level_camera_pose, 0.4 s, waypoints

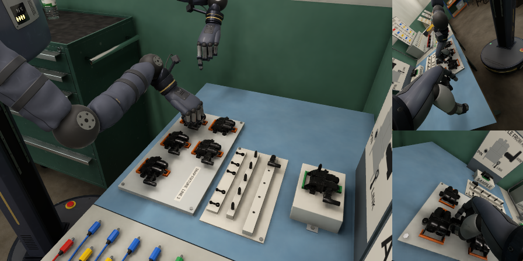R -18 527 775, 11 99 10, 87 -5 -48, 10, tips 16 29 124, 16 65 126, 7 44 68, -10 41 61, -22 40 54. L 25 431 1037, 0 100 0, 34 0 94, 45, tips 15 -6 124, 15 -88 126, 6 -44 74, -10 -40 66, -22 -39 60. Base. Camera 552, -1 59 81, 100 2 0
R496632444511599510587495452010t500500500i500500500m500500500r500500500l500500500 L506608509500600500534500594045t500500500i500500500m500500500r500500500l500500500 B500500500

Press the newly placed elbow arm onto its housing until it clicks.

R495629444511599510587495452011t499499500m500498505r500500503l500500505 Lm500500499
